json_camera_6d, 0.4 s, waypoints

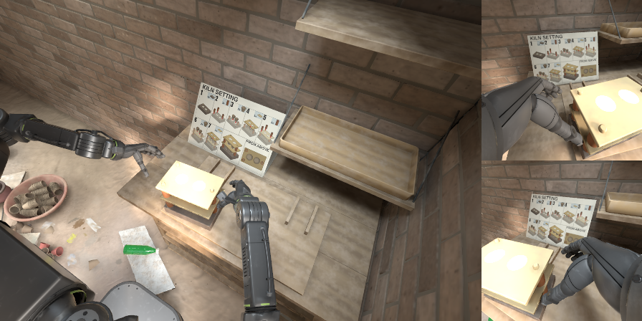R -46 110 783, -61 28 74, 43 -67 60, 81, tips 13 -7 104, 18 86 105, 3 86 105, -11 87 102, -23 85 87. L -301 14 844, 52 71 47, -35 68 -65, 81, tips 13 8 104, 18 -86 105, 3 -86 105, -11 -87 103, -24 -86 87. Base. Camera 897, 5 -64 -77
{"right": {"position": [-0.046, 0.110, 0.783], "rotation": [-0.669, -0.685, -0.287, 0.429, -0.672, 0.604], "gripper": 0.081, "thumb": [0.013, -0.007, 0.104], "index": [0.018, 0.086, 0.105], "middle": [0.003, 0.086, 0.105], "ring": [-0.011, 0.087, 0.102], "little": [-0.023, 0.085, 0.087]}, "left": {"position": [-0.301, 0.014, 0.844], "rotation": [0.782, -0.171, -0.600, -0.347, 0.680, -0.646], "gripper": 0.081, "thumb": [0.013, 0.008, 0.104], "index": [0.018, -0.086, 0.105], "middle": [0.003, -0.086, 0.105], "ring": [-0.011, -0.087, 0.103], "little": [-0.024, -0.086, 0.087]}, "base": [0.000, 0.000, 0.000]}

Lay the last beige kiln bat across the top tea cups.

{"right": {"position": [-0.035, 0.100, 0.757], "rotation": [-0.663, -0.694, -0.280, 0.432, -0.660, 0.615], "gripper": 0.081, "thumb": [0.013, -0.008, 0.104], "index": [0.018, 0.086, 0.105], "middle": [0.003, 0.087, 0.105], "ring": [-0.011, 0.087, 0.102], "little": [-0.023, 0.085, 0.087]}, "left": {"position": [-0.312, -0.005, 0.825], "rotation": [0.782, -0.169, -0.600, -0.349, 0.679, -0.646], "gripper": 0.081, "thumb": [0.013, 0.008, 0.104], "index": [0.018, -0.086, 0.105], "middle": [0.003, -0.086, 0.105], "ring": [-0.011, -0.087, 0.103], "little": [-0.024, -0.086, 0.087]}, "base": [0.000, 0.000, 0.000]}
